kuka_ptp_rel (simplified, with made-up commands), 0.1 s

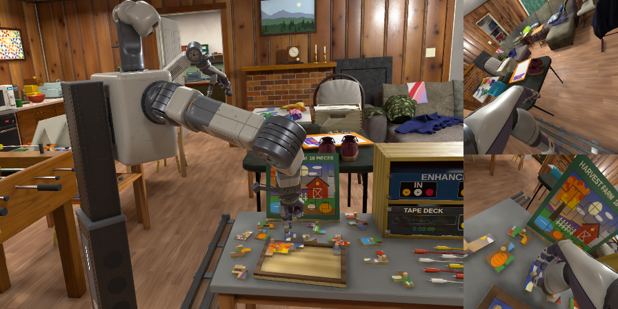R joints 52 73 -95 112 52 -20 13, 418 -281 43, 0 0 -100, 74 67 0, 18, tips 15 31 125, 24 63 125, 7 63 126, -10 40 66, -21 39 59. L joints 75 57 -44 110 66 -98 40, 551 296 446, 0 0 -100, -100 0 0, 96, tips 15 12 123, 21 -106 124, 4 -106 125, -13 -107 122, -28 -104 102. Torso joints 754. Base. Camera -388 -1172 611, 54 80 -25, 82 -57 -6

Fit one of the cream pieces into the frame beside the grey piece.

R: PTP_REL {A1 -0.42, A2 -0.31, A3 0.08, A4 -0.42, A5 -0.44, A6 0.27, A7 0.25}
R: GRIP(17.5)
